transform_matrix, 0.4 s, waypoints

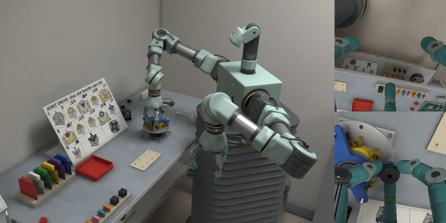R 386 -221 117, 0 0 -100, 87 49 0, 25, tips 0 -21 147, 16 10 147, -19 10 147. L 327 393 268, 0 0 -100, 1 100 0, 92, tips 0 54 147, 47 -27 147, -46 -27 146. Base. Camera 731 1304 1004, -23 -85 -47, -97 25 1
right matrix: -0.495 0.869 0.001 0.386 0.869 0.495 0.000 -0.221 0.000 0.001 -1.000 0.117; gripper: 0.025; thumb: 0.000 -0.021 0.147; index: 0.016 0.010 0.147; middle: -0.019 0.010 0.147
left matrix: -1.000 0.005 0.000 0.327 0.005 1.000 0.000 0.393 0.000 0.000 -1.000 0.268; gripper: 0.092; thumb: 0.000 0.054 0.147; index: 0.047 -0.027 0.147; middle: -0.046 -0.027 0.146
base: 0.000 0.000 0.000

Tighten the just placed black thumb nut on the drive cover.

right matrix: -0.388 0.922 -0.001 0.387 0.922 0.388 -0.001 -0.222 -0.001 -0.001 -1.000 0.117; gripper: 0.009; thumb: 0.000 -0.014 0.144; index: 0.009 0.005 0.143; middle: -0.010 0.007 0.143
left matrix: -1.000 0.006 0.000 0.327 0.006 1.000 0.001 0.392 0.000 0.001 -1.000 0.268; middle: -0.047 -0.027 0.146
